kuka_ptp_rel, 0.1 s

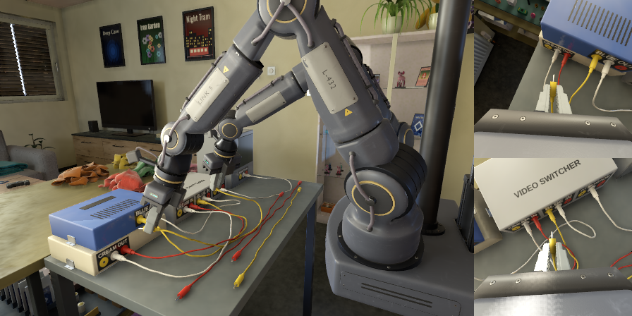R joints -66 66 -52 86 15 40 46, 534 27 879, 37 -16 -91, -39 -92 0, 11. L joints -15 30 -31 106 -19 21 21, 524 320 877, 38 13 -92, 31 -95 0, 11. Torso joints 467. Base. Camera 66 745 1180, 46 -85 -24, -88 -47 -2

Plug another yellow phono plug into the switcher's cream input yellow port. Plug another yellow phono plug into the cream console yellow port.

R: PTP_REL {A1 0.61, A2 0.74, A3 1.97, A4 -1.50, A5 -0.30, A6 -1.27, A7 -1.93}
R: GRIP(0.0)
L: PTP_REL {A1 6.62, A2 0.44, A3 4.93, A4 -2.10, A5 1.34, A6 0.19, A7 -6.98}
L: GRIP(0.0)
